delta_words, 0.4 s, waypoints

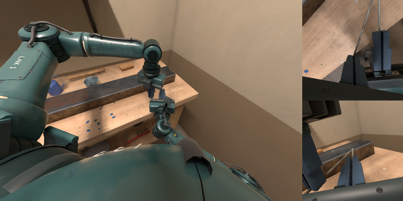R 58 361 383, 9 0 100, 100 -2 -9, 3. L 0 352 351, -2 100 0, 89 1 -46, 2. Camera 1341, 0 75 67, 100 0 0

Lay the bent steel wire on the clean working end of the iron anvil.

R right 1 up 1 near 2 ccw 3 open 15 L right 5 up 1 ccw 2 tipright 1 close 2
